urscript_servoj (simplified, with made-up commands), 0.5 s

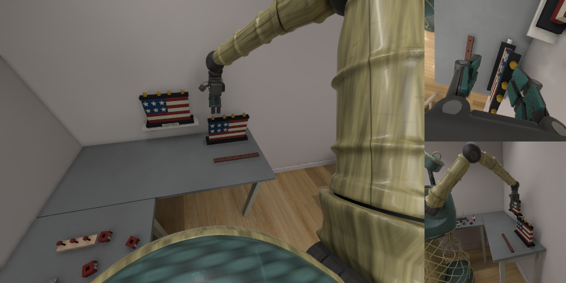R joints 137 17 25 89 -34 -59 -61, 819 -173 314, 0 0 -100, 100 -2 0, 60. Torso joints 673. Base. Head -12 44. Camera 130 -17 726, 71 -15 -69, -20 -98 0
servoj([2.3952, 0.2921, 0.4384, 1.5616, -0.5900, -1.0277, -1.0582])
rq_move(118)
set_torso([0.673])
set_base([0.000, 0.000, 0.0000])
set_head([-0.2034, 0.7645])

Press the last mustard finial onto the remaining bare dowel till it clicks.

servoj([2.3997, 0.2932, 0.4385, 1.5641, -0.5861, -1.0350, -1.0596])
set_base([0.000, 0.000, -0.0001])
